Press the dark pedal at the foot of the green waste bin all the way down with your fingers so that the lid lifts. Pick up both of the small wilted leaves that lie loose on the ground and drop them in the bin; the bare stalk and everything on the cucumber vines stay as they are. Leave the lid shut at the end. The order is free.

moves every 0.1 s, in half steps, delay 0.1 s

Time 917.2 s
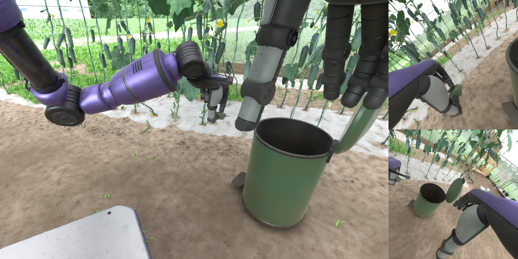C531 R537526320500600500588500548168t526481716i537682718m507683719r478684713l451681680e597467228 L527594451512599511449516416018t529449695i529387697m511422613r482426600l462428591e382565416

L518448477502536496500
L518448477501538497500
L517448478501538497500
L517448478501538497500
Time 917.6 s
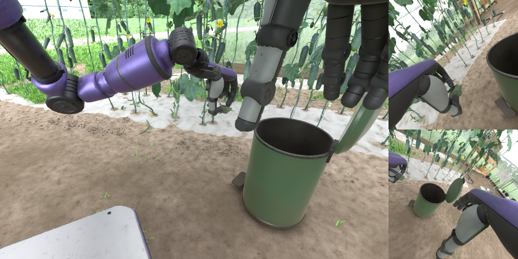C531 R537526320500600500588500548168t526481716i537682718m507683719r478684713l451681680e597467228 L531584446515598510427518434018t529449695i529387697m511422613r482426600l462428591e379558427

L520446476500538496500
L524446471500536496500
L534448460502536496500
L547454447501536497500
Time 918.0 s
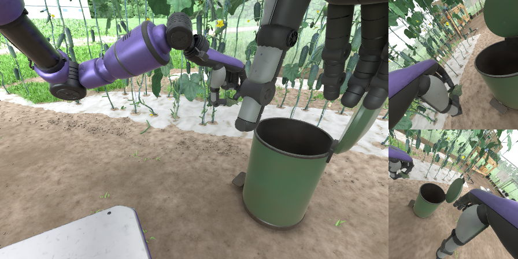C531 R537526320500600500588500548168t526481716i537682718m507683719r478684713l451681680e597467228 L536573439517598508411519458018t529449695i529387697m511422613r482426600l462428591e380550437

L559462436501530497500
L567472427500522496500
L572484419500514496500
L575494417
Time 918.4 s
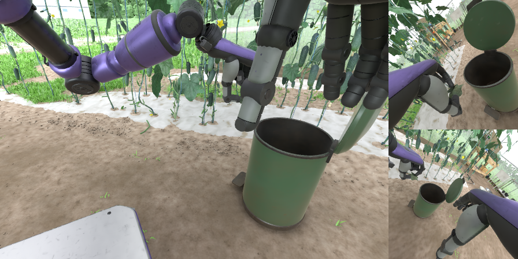C531 R537526320500600500588500548168t526481716i537682718m507683719r478684713l451681680e597467228 L550567424518598506404519478018t529449695i529387697m511422613r482426600l462428591e397550437

L576502419e587528454
L575504420
L569510426
L562520433
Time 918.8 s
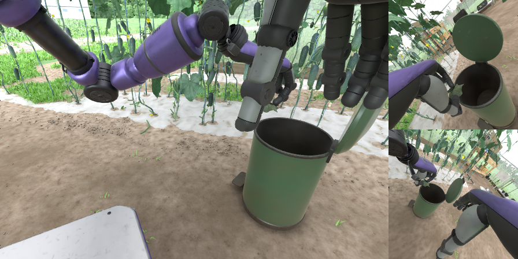C531 R537526320500600500588500548168t526481716i537682718m507683719r478684713l451681680e597466228 L564568409518598505404519478018t529449695i529387697m511422613r482426600l462428591e413553430

L548524448498502494500
L533520463
L516510480
hold
